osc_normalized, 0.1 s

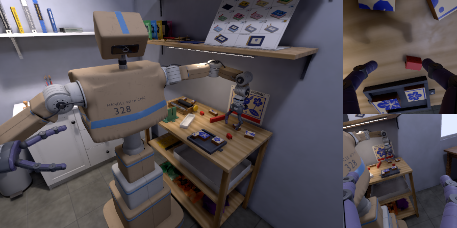R 263 -319 336, 20 98 -7, 95 -21 -24, 126, tips 0 -74 146, 0 74 147. L 283 569 73, -3 -13 -99, 98 -21 0, 71, tips 0 44 146, 0 -44 147. Base. Camera 758 -299 634, -70 54 -46, 62 79 -1

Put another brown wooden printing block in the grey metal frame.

[0.000, 0.000, 0.000, 0.000, 0.000, 0.000, -1.00, 0.000, 0.000, 0.000, 0.000, 0.000, 0.000, -0.013, 0.131, 0.001, 0.031, -0.013, -0.045, -0.13, 0.000, 0.000, 0.000, 0.000, 0.000, 0.000, 0.000, 0.000, 0.000]
